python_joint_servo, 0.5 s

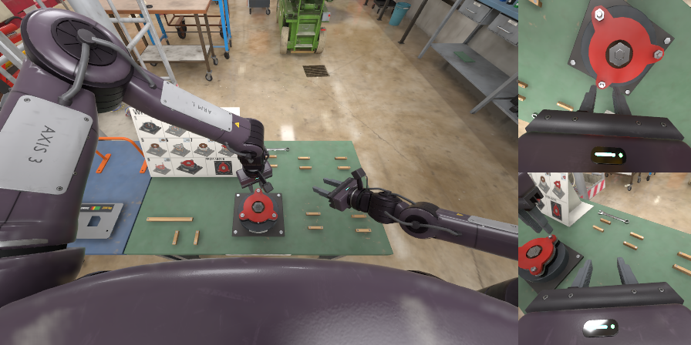R joints 76 87 -125 124 7 -6 -117, 433 -228 137, 64 50 -59, 61 -79 0, 46. L joints 107 3 -135 97 -42 11 -154, 442 8 108, 2 -4 -100, -40 91 -4, 30. Torso joints 888. Base. Head 0 57. Camera 126 -4 705, 54 0 -84, 0 -100 0
right.servo_j([1.324, 1.521, -2.189, 2.159, 0.122, -0.109, -2.047])
right.gripper.move(0.046)
left.servo_j([1.872, 0.052, -2.353, 1.688, -0.739, 0.194, -2.686])
left.gripper.move(0.030)
torso.move(0.888)
base.move(0.000, 0.000, 0.000)
head.move(-0.001, 0.999)

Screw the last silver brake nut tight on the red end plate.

right.servo_j([1.321, 1.515, -2.193, 2.152, 0.129, -0.107, -2.048])
left.servo_j([1.848, 0.494, -2.319, 1.965, -0.644, -0.101, -2.655])
left.gripper.move(0.048)
torso.move(0.890)
